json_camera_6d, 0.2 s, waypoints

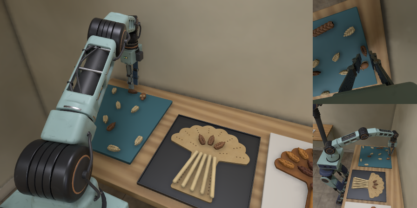R -109 -101 1133, 0 79 61, 43 -55 72, 30. Base. Camera 674, -1 -80 -60
{"arm": {"position": [-0.109, -0.101, 1.133], "rotation": [-0.905, -0.259, 0.339, 0.426, -0.550, 0.718], "gripper": 0.030}, "base": [0.000, 0.000, 0.000]}

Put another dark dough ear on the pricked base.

{"arm": {"position": [-0.106, -0.095, 1.137], "rotation": [-0.934, -0.217, 0.284, 0.358, -0.567, 0.742], "gripper": 0.030}, "base": [0.000, 0.000, 0.000]}
